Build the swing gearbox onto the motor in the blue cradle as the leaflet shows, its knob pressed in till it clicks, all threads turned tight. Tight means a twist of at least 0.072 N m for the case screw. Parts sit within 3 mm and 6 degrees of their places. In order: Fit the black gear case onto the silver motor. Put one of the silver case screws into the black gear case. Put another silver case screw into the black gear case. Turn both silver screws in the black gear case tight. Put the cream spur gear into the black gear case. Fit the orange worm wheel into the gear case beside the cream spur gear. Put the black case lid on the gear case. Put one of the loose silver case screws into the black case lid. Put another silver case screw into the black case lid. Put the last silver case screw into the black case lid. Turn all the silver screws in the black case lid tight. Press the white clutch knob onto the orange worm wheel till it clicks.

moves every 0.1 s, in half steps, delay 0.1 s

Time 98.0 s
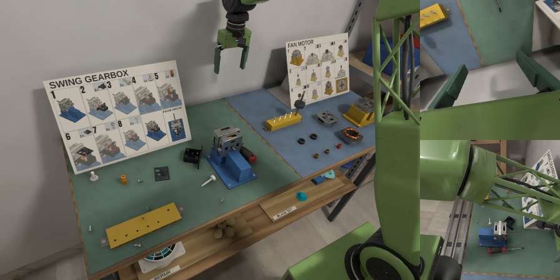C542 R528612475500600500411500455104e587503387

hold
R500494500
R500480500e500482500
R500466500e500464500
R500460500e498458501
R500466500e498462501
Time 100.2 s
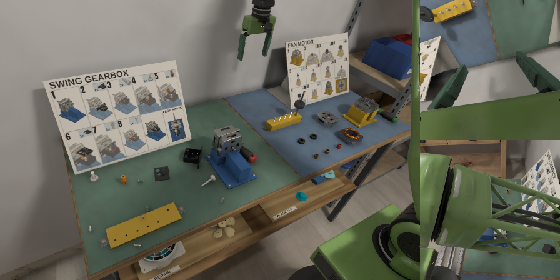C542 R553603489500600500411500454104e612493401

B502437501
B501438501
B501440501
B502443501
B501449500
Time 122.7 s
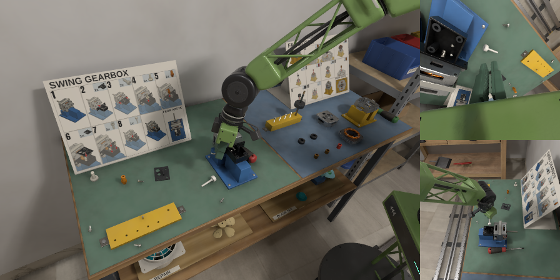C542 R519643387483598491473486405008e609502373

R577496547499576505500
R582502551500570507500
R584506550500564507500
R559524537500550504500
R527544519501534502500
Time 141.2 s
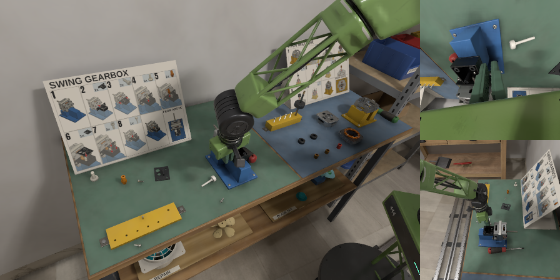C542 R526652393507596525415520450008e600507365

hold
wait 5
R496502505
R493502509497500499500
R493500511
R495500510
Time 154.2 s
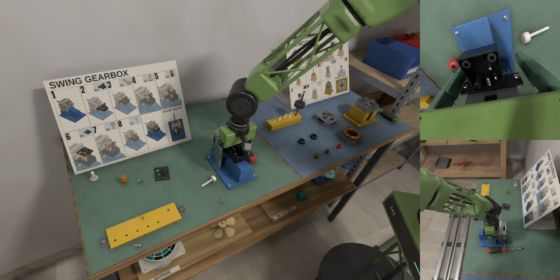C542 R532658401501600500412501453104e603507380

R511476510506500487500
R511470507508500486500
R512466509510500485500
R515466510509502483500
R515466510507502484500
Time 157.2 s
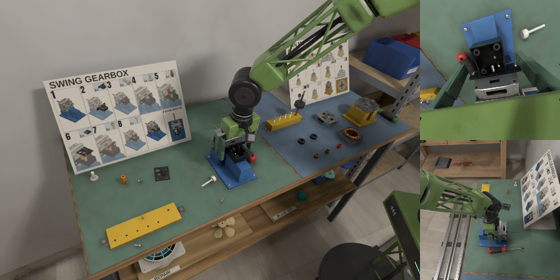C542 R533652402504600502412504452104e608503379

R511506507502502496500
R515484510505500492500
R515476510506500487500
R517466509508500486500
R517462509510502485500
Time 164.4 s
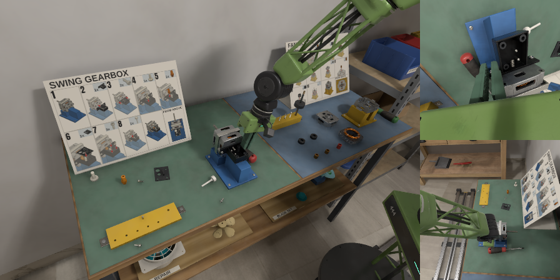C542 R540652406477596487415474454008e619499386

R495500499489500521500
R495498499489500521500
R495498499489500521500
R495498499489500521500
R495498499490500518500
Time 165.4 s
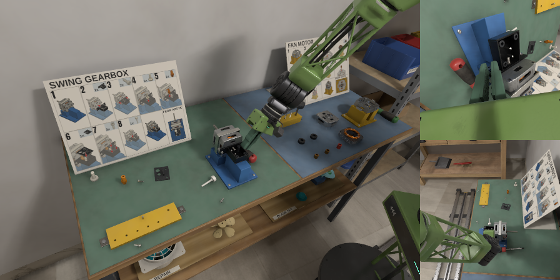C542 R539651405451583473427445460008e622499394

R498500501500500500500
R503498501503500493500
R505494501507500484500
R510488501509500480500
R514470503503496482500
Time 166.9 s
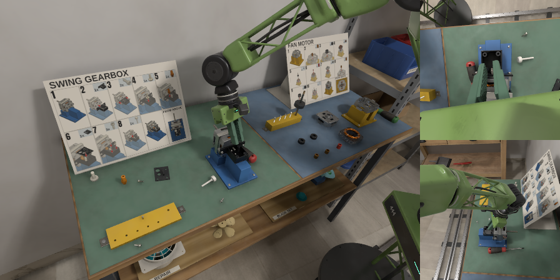C542 R534639397538587470426509433014e597514387

R462514490577484438500
R458522492590486448500
R465528496587486462500
R481534500570488477500
R501530506547492488500
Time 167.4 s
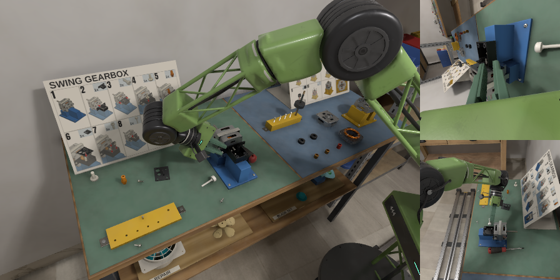C542 R523643396578554530457582463014e566540366

R515524510522496494500
R519516512
R518510510
R510506508498500501486
hold
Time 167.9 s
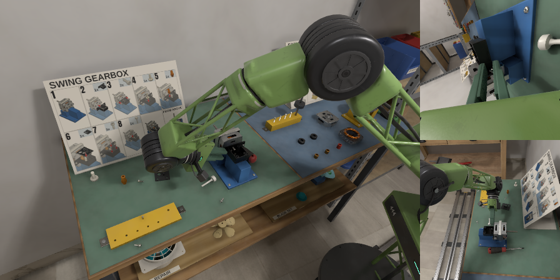C542 R526648398580542544463591480014e562546363

hold
hold
hold
hold
R499502503495500508500
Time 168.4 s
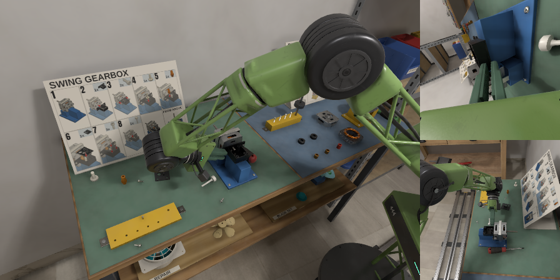C542 R526649399580542543463591480008e562545363

R498506501486500527500
R497508502478500541500
R496508500474500546500
R495508499476500545500
R493506500476500545500
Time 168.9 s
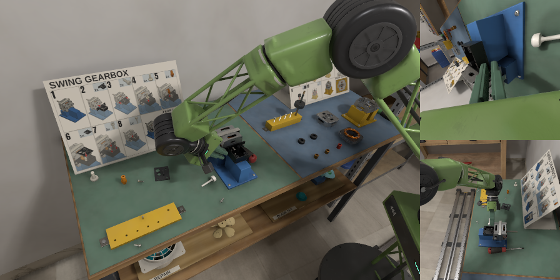C542 R526650398565567535441574468008e572533366

R493506500476500545500
R492504498475500548500
R492504498474500546500
R492502498476500545500
R493500500482502536500
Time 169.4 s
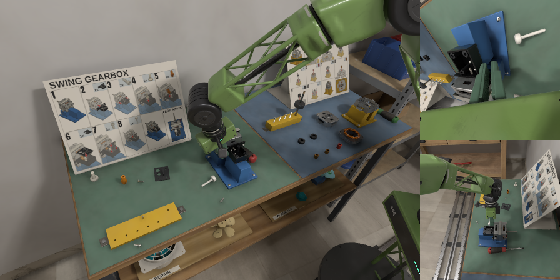C542 R524652397528595515417532455008e591515372

R496498500490502518500
R497498502498500504500
hold
hold
R498498501501500502510
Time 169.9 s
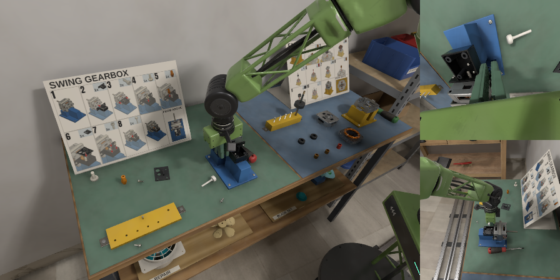C542 R523652397513599506413514453008e597510374

R498498501501500502506
hold
hold
R498496501503500493500
R499488498509500480500
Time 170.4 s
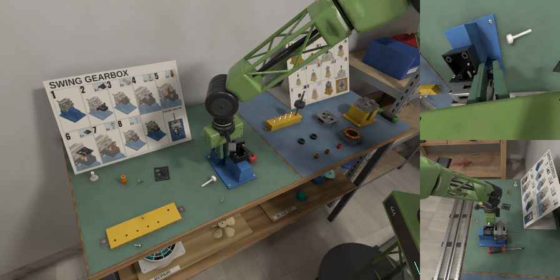C542 R523652397513599507413515453014e598510374

R498472497513500478500
R491450493
R490424495502498499510
R486402497499498503500
R465402496500500504500
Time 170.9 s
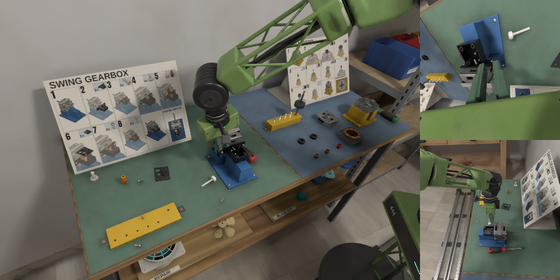C542 R522638396523596513415526454019e597510371

R425426491500500507500
R391462489500500507500
R373488487501500509500
R371504486500500512500
R371518486500500512500
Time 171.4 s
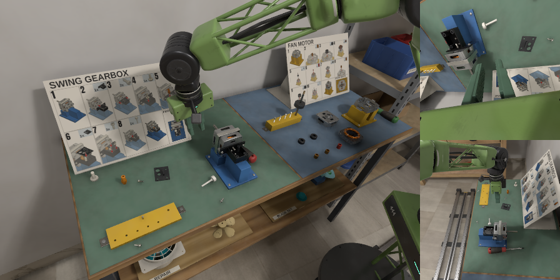C542 R496624393516598513414520454024e593513368

R372530488498498513500
R373544487498498513500
R378554487500500512500
R381562488500500512500
R383568488500498512500
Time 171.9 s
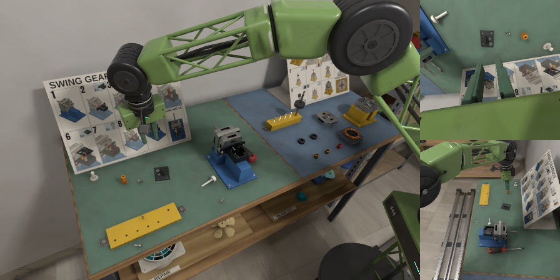C542 R463633390506599512412511454024e571535368

R386568489500498512500
R388568488500500512500
R398562489499500510500
R408558490498498508500
R418550491500498507500
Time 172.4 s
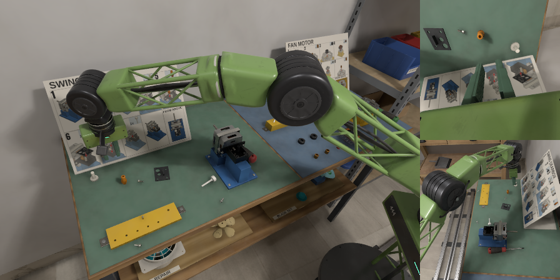C542 R434649387498599512412504453024e550565367

R428544492501500506500
R440536494
R454532497499500503500
R474522499
hold
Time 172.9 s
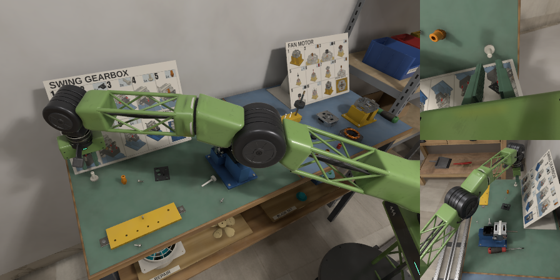C542 R418659385494599511412500453024e537599367

hold
hold
hold
hold
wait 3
R505518490
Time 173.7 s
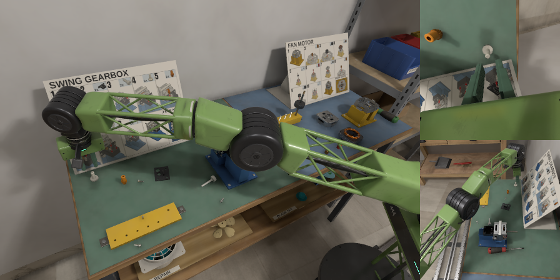C542 R417659385494599512412500452024e536602367

R510534485
R509530488
R502524496
hold
R500504500
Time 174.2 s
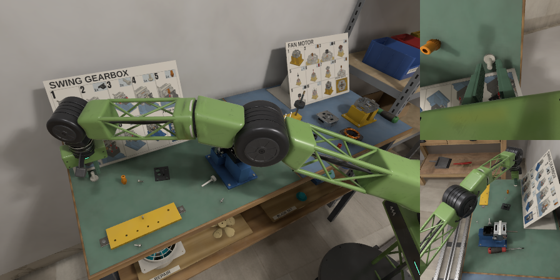C542 R419666383494599512412500453024e537596365

R500500500500500500476
hold
hold
hold
hold
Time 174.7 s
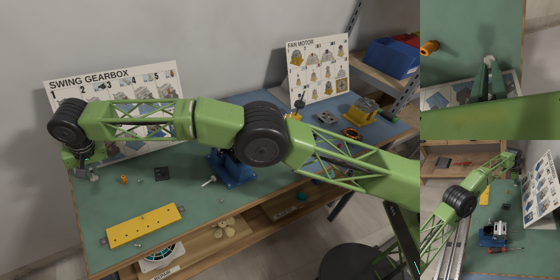C542 R419666383494599512412500453009e537597365

hold
R500496500
R500476500
R500458500
R500468500
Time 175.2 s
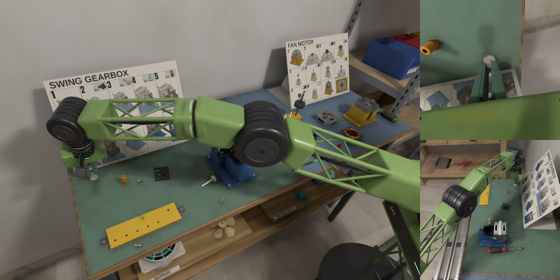C542 R419664383494599512412500453008e537596365

R500490500
hold
hold
R521490504
R544480507
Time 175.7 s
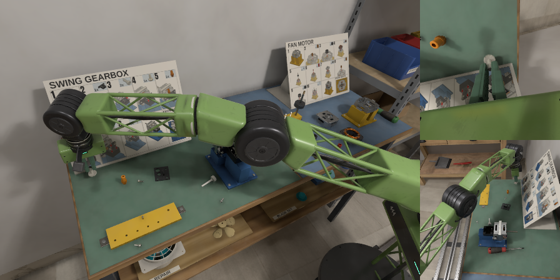C542 R419660383494599512412500453008e537596365

R562464507
R570470507
R576464510
R583456511
R592456510
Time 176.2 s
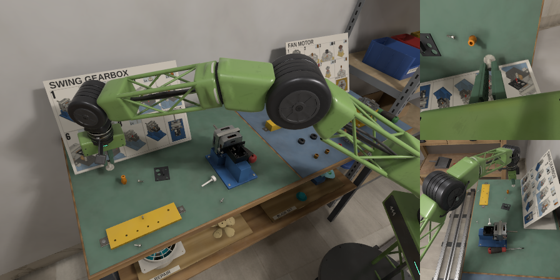C542 R435652385493599512412500452008e551563366

R600452512
R608448512
R613448514
R615446513
R616450515
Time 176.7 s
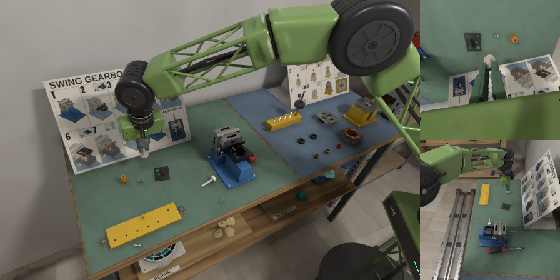C542 R463639388493599512412500452008e573532367

R619458515
R619466515
R621478516
R624488517
R624494517
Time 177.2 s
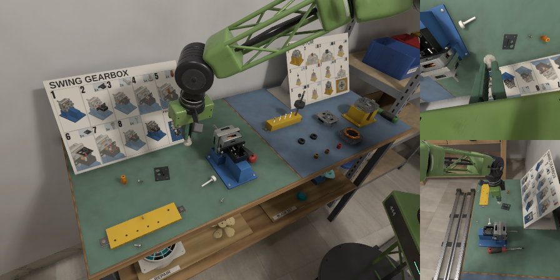C542 R496629392493599512412500452008e599508368

R620500514
R613504514
R593518512
R558538507
R526550505
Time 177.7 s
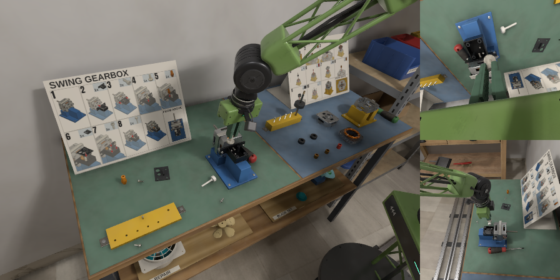C542 R528630396493599512412500452008e620495369

R508546502
R503532501
hold
hold
hold
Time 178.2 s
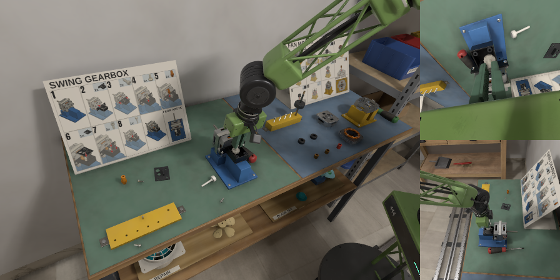C542 R532640397494599512412500453008e616497371

hold
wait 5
R500506500501500497500
R500512500502500496500
R500518500502500496500
R502518499
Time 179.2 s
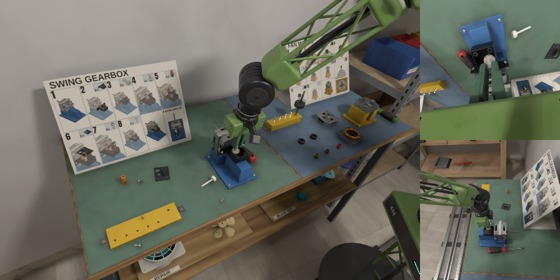C542 R532641397496599512412502452008e615498371

R500520500
R500520500
R501518502
R500514500
hold
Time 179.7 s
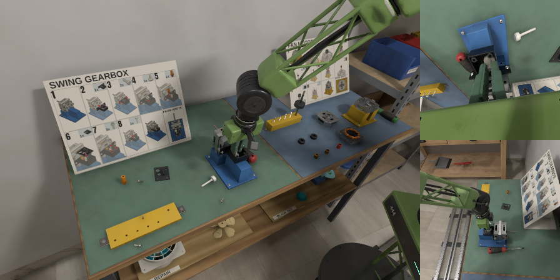C542 R532646397497599513412503453008e612500371

R500504500
hold
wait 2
R500502500500500500510
R500502500500500500508
hold
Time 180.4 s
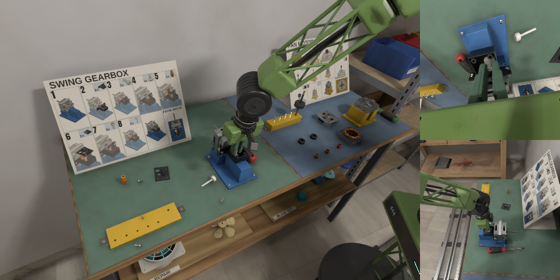C542 R532647397496599513412503453014e612500371

hold
R500496500
R500470500
R493446500500500500510
R461442493497500499500
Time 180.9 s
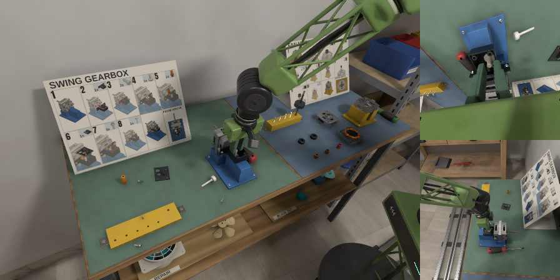C542 R532642397496599513412503453016e613499371

R419460486
R389482482496500498500
R377496478495500499500
R373512478495500499500
R374520477496500500500
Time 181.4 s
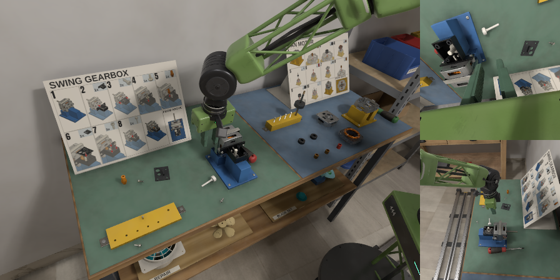C542 R506635393498600509412502453026e604505370

R376532479496500500500
R380542479493500500500
R381550480493500500500
R384554481496500500500
R387554479496500500500
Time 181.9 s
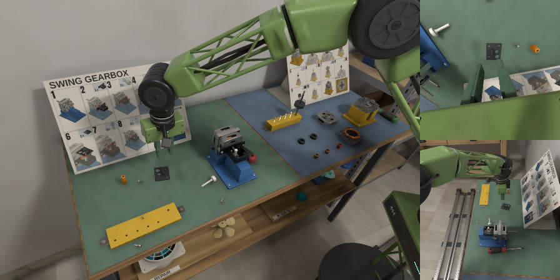C542 R473645387500600504412501453026e578527370

R391552481496500500500
R402546484496500500500
R417540487
R438530490
R455522492
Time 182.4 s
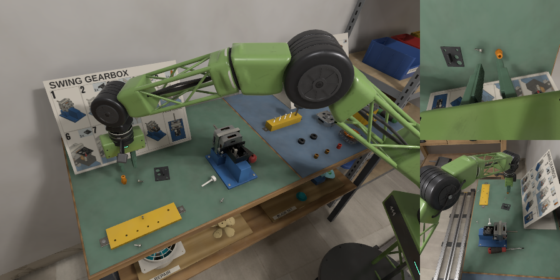C542 R447657382501600500412501452026e556555369

R476512496498500501500
hold
hold
R500498500
hold
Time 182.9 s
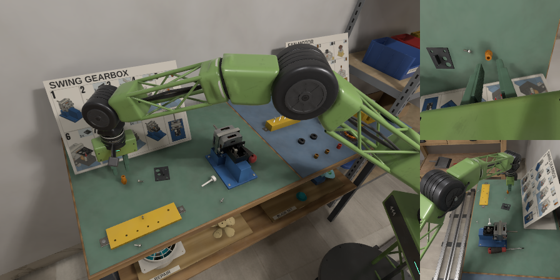C542 R442659381500600500412500452026e552562369

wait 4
R505516492
R510532485
R506532487
R502522496
hold
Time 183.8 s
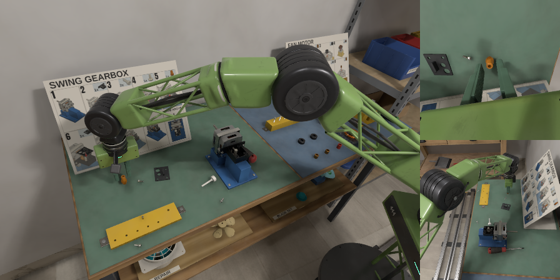C542 R444664379500600500412500452026e552562367

hold
R500500500500500500474
hold
hold
hold
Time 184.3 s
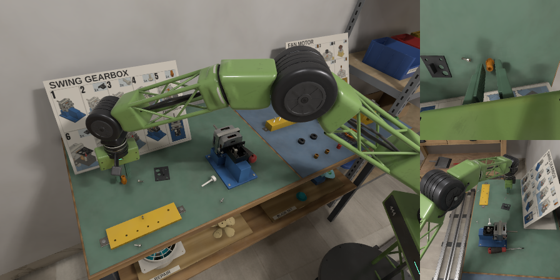C542 R444666379500600500412500452016e552563368

hold
hold
R500496500
R500476500
R500456500
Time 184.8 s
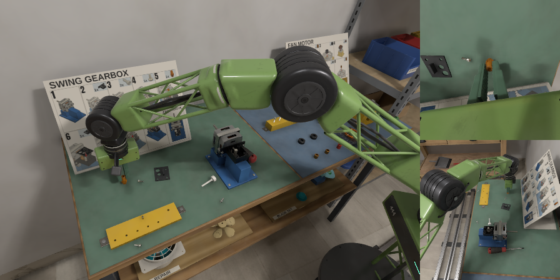C542 R444666379500600500412500452012e552563368

R502466499
hold
hold
hold
R516474504
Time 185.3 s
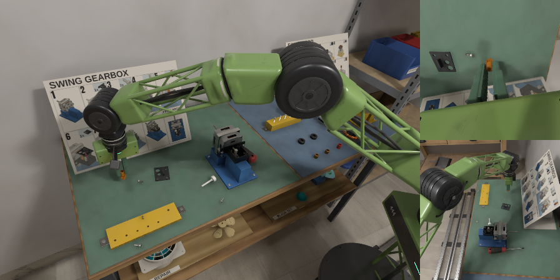C542 R444660379500600500412500452012e553560367

R536446509
R555414514
R563404516
R573396517
R580398520
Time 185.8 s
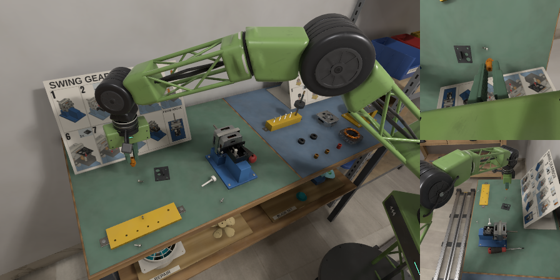C542 R454643382500600500412500452012e564544368

R591412523
R603430524
R614454527
R623476531
R626492532
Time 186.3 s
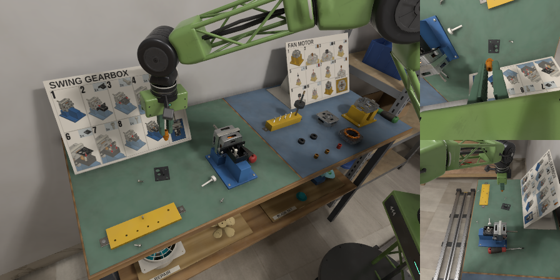C542 R481622388499600500412499452012e588518370

R628498531
R626502532
R623506531
R612522528
R595542522
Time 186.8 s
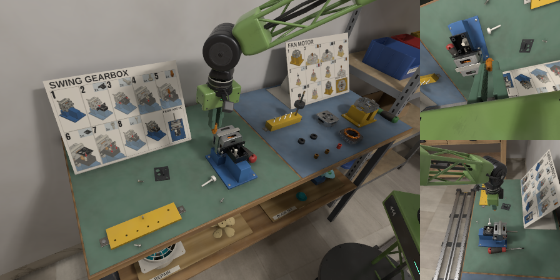C542 R516622397499600500412499452012e613500373

R555562514
R517570506
R498562501
R500542500
R500520500
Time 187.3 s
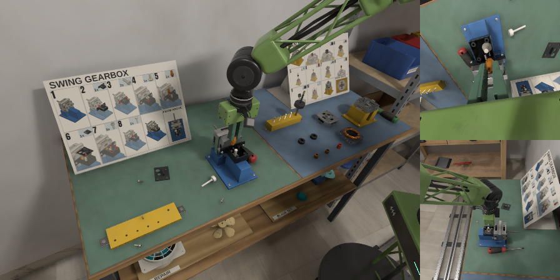C542 R529637400500600500412500452012e614499376

hold
R500500500
hold
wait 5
R502506499
R502512499499500498500
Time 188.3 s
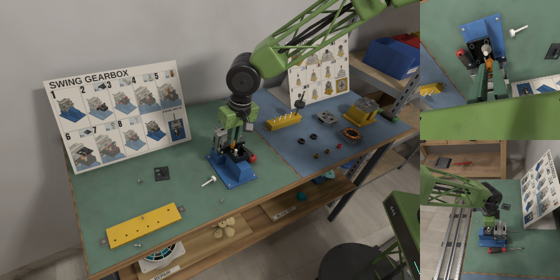C542 R529640400500600500412500452012e612500377

R500516500
R500518500
R500520500
R500520500
R500518500
